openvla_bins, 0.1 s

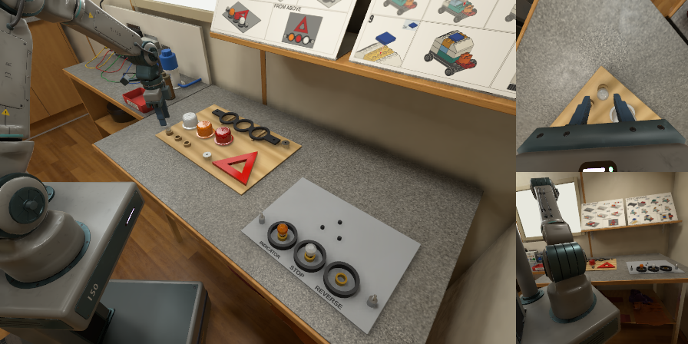R -331 -190 956, 5 74 67, -5 -67 74, 42. Base. Camera 1355, -5 -73 -68

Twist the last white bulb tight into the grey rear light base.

128 128 128 128 128 128 98 128 128 128
